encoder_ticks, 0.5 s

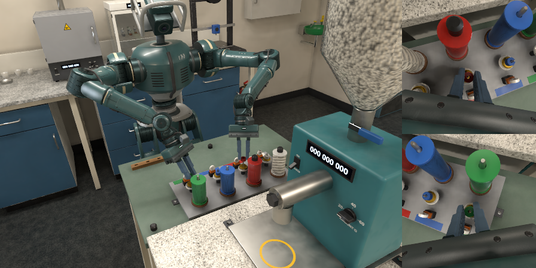R joints 107 30 -125 96 -98 38 41, 568 -103 91, 43 25 -87, 51 -86 0, 18. L joints 95 38 -109 97 -106 49 38, 565 117 91, 43 -25 -87, -49 -87 0, 18. Torso joints 409. Base. Camera 1327 -368 709, -80 33 -50, 41 91 -5
3263,2395,626,3137,928,2482,2518,18,3132,2477,812,3153,838,2606,2480,18,409,0,0,2048

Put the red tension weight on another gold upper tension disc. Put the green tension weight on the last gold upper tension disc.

3233,2387,617,3126,891,2463,2542,0,3120,2467,783,3143,816,2572,2498,0,407,0,0,2048
